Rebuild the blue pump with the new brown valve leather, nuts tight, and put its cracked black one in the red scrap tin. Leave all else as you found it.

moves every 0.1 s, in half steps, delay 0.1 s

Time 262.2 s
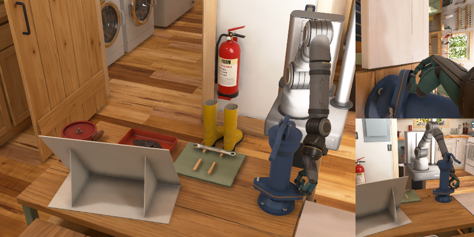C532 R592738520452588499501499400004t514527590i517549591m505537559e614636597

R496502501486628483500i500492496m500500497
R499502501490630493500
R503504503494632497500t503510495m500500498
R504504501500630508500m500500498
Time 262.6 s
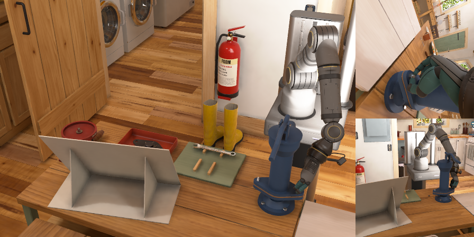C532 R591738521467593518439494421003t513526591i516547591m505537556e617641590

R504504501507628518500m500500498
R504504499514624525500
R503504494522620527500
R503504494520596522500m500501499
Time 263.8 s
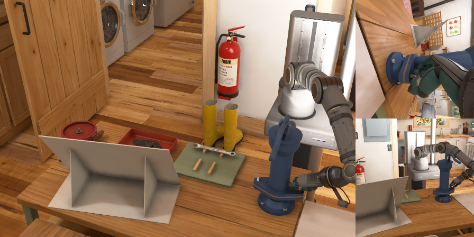C532 R593738522489585552402482509005t511525590i515549590m505537554e619672570

R501498504480394478500t500499500
R501498504481374473500
R500498506491358475500t501500500i499502501m500500503
R500500506498350482500t502500500i499502501m500500505
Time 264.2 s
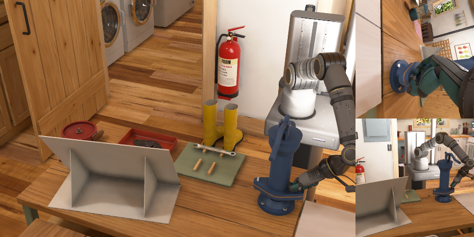C532 R592738521476590536407489465009t511523590i515552590m505537554e619652580

R506502506510346493500
R507502504516348507500
R507504507521352521500t501500500m500500501
R507506507522360532500t502500501i500500501m500500504
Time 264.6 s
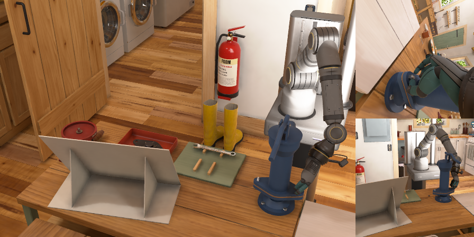C532 R592737520462592512459495409010t513523590i515554591m505537559e616638594

R504506507517382534500t502504501i500496501
R501506504512414528500
R499504501506448517500t501505500i501495500
hold
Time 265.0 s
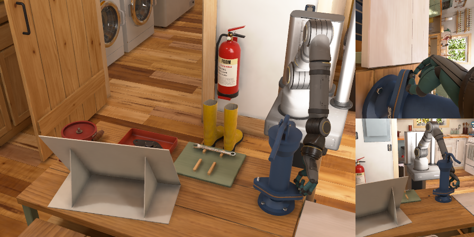C532 R592738520446584489523502403006t514526591i515551592m506537562e612635598

R497502500500492503500t500498499i500499499
R499502499500502500500t500502498i501496498m500500499
R499502499498528490500t500506496i501492496m500500497
R499500499495562476500t501509496i502491495e532506490
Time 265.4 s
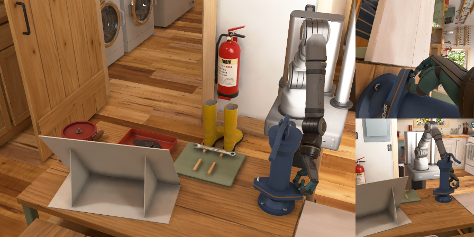C532 R592738520445582484533504406005t515526590i515550591m506537562e610634599

R499500501491592466500m500500497
R497500503487612462500t502509496i502490495m500500497
R497500503483620469500
R497502503486626480500m500500497
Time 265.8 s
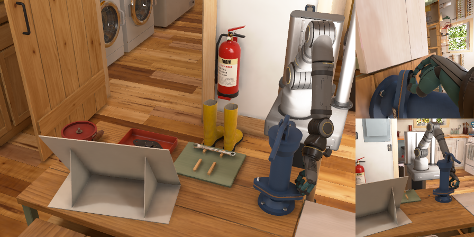C532 R592738520454589500496499400003t513527590i516549591m506537559e615636597

R500502503489628492500
R506502503494630497500i501493497m500500497
R507502501499630507500
R508502500504630516500t506510496i501494498m500500498
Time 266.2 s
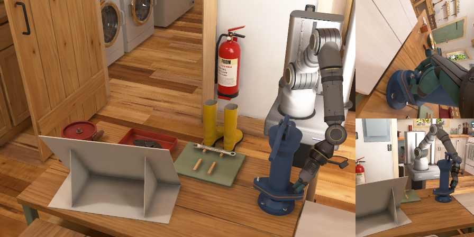C532 R591738521468593520435494424001t511528590i516546590m506537556e618641590

R508502497513626524500t505508497m500501498
R508504494519620527500t505506498
R507504493522602524500t505503499i500498499
R507504493516570515500t505500500i499499500
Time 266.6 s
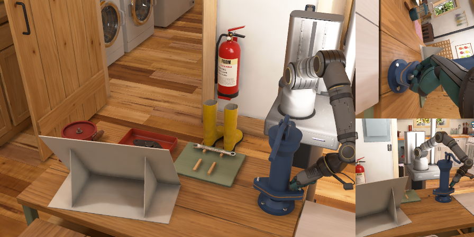C532 R591738523482588543402486487000t509532590i517544590m506538553e620663574

R507504493510540507500t505499500i499500501m500500501
R506502494504518504500t504496501i499504501m500500502
R506502494503508503500t506492501i499509501m500500505
R504500493501504501500t505490502i499510501m500499505
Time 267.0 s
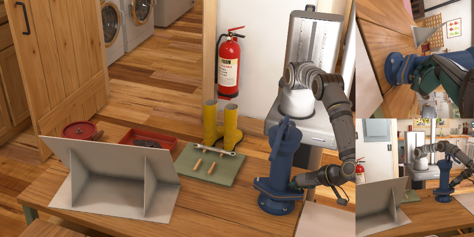C532 R592738523489585552402482509000t508533589i516545591m506538554e619671571

R501500493499492499500t507490503
R497498497491468494500t505494501m500500505
R497498503486442489500t505495501m500500504
R497500503483422483500
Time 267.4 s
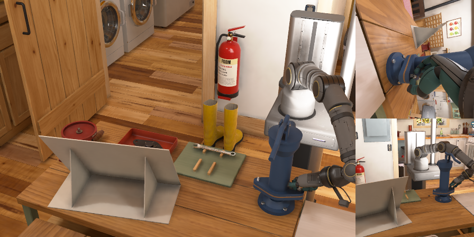C532 R593738522488585551402482506009t512525590i515555592m506537559e619670571

R500500503484426482500t504497501e505390561
R500500503490446487500
Rt501499501
hold
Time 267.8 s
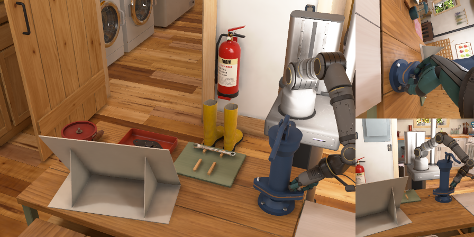C532 R592738522478590537405490470011t517523590i515555592m506537562e620652580

Rt499499501
Rt499499501
Rt499499501
R497500500499482496500t499499501
R499502501496442490500t498499501
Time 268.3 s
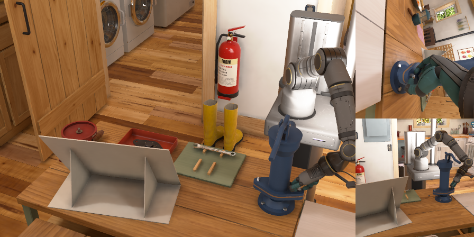C532 R593738522478591536406490467011t516523590i515555592m506537562e620652581

R499502501496402487500t498500501
R500500503498372487500
R501500504506360494500
R504500504514356505500
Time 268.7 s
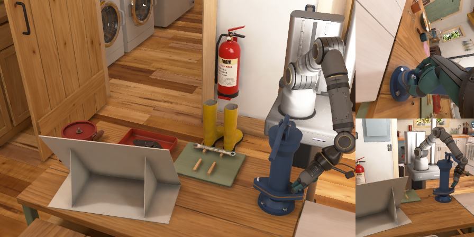C532 R592738521469593521432493427011t514523591i515555592m506537562e617640591

R506502506520358517500t500501500
R506504506522360529500t500501499e469472540
R504504507519376535500t500505499i500495500e456482527
R503504506512404531500e455490518
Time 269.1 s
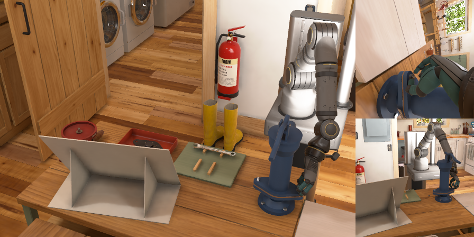C532 R592738520452588499499499400010t514523591i515555592m506537562e614635598

R501504501507438521500i500495500
Ri501496500
R499502499501488504500t500502500i500499500
R499502499500500500500t501500499i501497499
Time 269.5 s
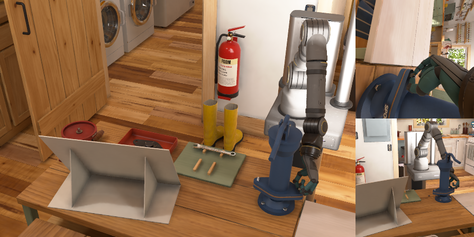C532 R592738520444582485532504405004t514527591i515550592m506537562e610634599

R497504500498516493500t501504497i501494497m500500498
R499502499496546482500t501508495i502490494m500500497
R497502500493576470500i502491495
R496502501490598465500t502510496i502489495m500500497
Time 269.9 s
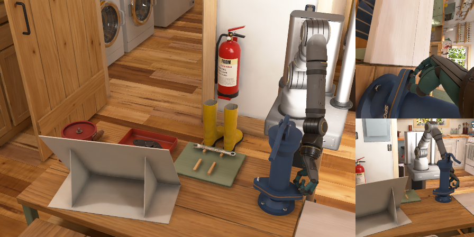C532 R592738520446583487527503404003t514528590i515549591m506537560e611635599

R496502501485610466500
R496502501486616475500m500500497
R497502503487620485500i502490495
R500502503490620493500
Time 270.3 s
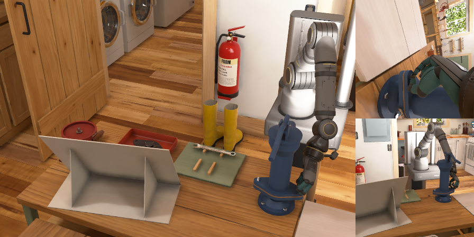C532 R592738520460591507476496403003t512527590i515548591m506537557e616637596

R504504501494620500500t504509496i501494497m500500498
R506502500499620507500t505510496i501494498m500500498
R507504498504608510500t505509496m500500498
R510504498506578508500t505507497m500501498
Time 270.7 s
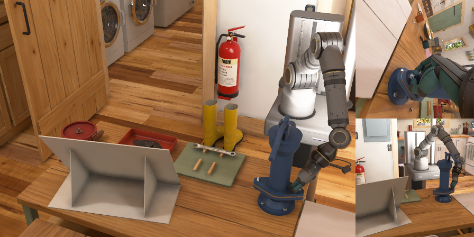C532 R591738522471593524424493436000t511528590i516545590m506537555e619643588

Ri500496498
R510504496503522503500t505501499i499501500m500500502
R510502496t504496501i498507501m500500505
R508500494500506500500t504493501i499510501m499499509
